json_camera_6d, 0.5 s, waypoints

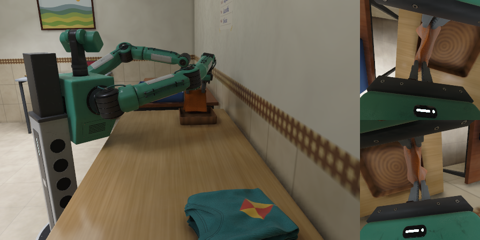R 149 -190 1723, -9 84 53, -6 -54 84, 8. L 48 -185 1724, 11 84 53, 5 53 -85, 9. Base. Camera 497, -2 -96 -29
{"right": {"position": [0.149, -0.190, 1.723], "rotation": [-0.994, -0.048, -0.096, -0.055, -0.540, 0.840], "gripper": 0.008}, "left": {"position": [0.048, -0.185, 1.724], "rotation": [0.992, -0.121, -0.014, 0.052, 0.528, -0.848], "gripper": 0.009}, "base": [0.000, 0.000, 0.000]}

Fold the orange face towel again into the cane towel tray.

{"right": {"position": [0.150, -0.178, 1.726], "rotation": [-0.994, -0.052, -0.101, -0.041, -0.663, 0.748], "gripper": 0.004}, "left": {"position": [0.050, -0.173, 1.729], "rotation": [0.993, -0.108, -0.038, 0.041, 0.646, -0.762], "gripper": 0.005}, "base": [0.000, 0.000, 0.000]}
